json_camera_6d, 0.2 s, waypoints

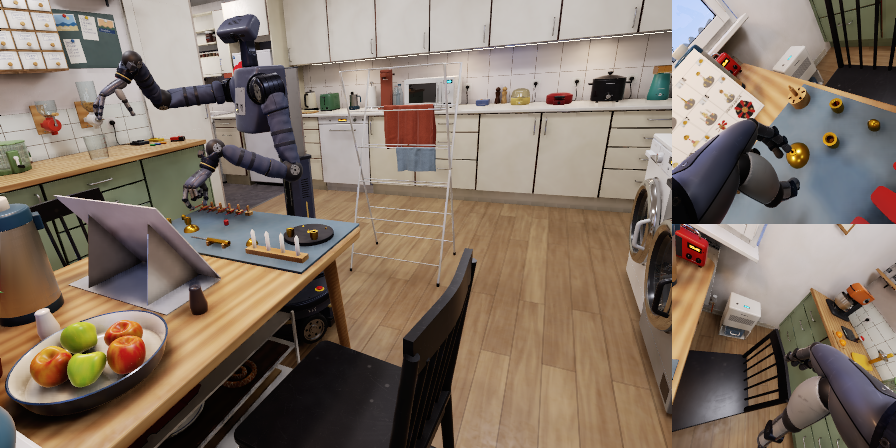R -865 -430 1540, 7 93 36, -84 25 -48, 96, tips 15 -12 123, 21 106 124, 4 106 125, -13 107 122, -28 104 102. L -527 -76 1494, 7 93 35, 73 -29 61, 36, tips 15 -21 124, 24 -72 126, 6 -72 125, -10 -40 66, -21 -39 59. Base. Camera 1270, -7 -93 -35
{"right": {"position": [-0.865, -0.430, 1.540], "rotation": [0.532, 0.266, -0.804, -0.844, 0.246, -0.477], "gripper": 0.096, "thumb": [0.015, -0.012, 0.123], "index": [0.021, 0.106, 0.124], "middle": [0.004, 0.106, 0.125], "ring": [-0.013, 0.107, 0.122], "little": [-0.028, 0.104, 0.102]}, "left": {"position": [-0.527, -0.076, 1.494], "rotation": [-0.676, -0.214, 0.705, 0.733, -0.292, 0.614], "gripper": 0.036, "thumb": [0.015, -0.021, 0.124], "index": [0.024, -0.072, 0.126], "middle": [0.006, -0.072, 0.125], "ring": [-0.010, -0.040, 0.066], "little": [-0.021, -0.039, 0.059]}, "base": [0.000, 0.000, 0.000]}

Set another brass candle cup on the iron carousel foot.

{"right": {"position": [-0.865, -0.430, 1.539], "rotation": [0.532, 0.265, -0.804, -0.844, 0.247, -0.477], "gripper": 0.096, "thumb": [0.015, -0.012, 0.123], "index": [0.021, 0.106, 0.124], "middle": [0.004, 0.106, 0.125], "ring": [-0.013, 0.107, 0.122], "little": [-0.028, 0.104, 0.102]}, "left": {"position": [-0.567, -0.074, 1.516], "rotation": [-0.780, -0.168, 0.602, 0.621, -0.322, 0.715], "gripper": 0.036, "thumb": [0.015, -0.021, 0.124], "index": [0.024, -0.072, 0.126], "middle": [0.006, -0.072, 0.125], "ring": [-0.010, -0.040, 0.066], "little": [-0.021, -0.039, 0.059]}, "base": [0.000, 0.000, 0.000]}
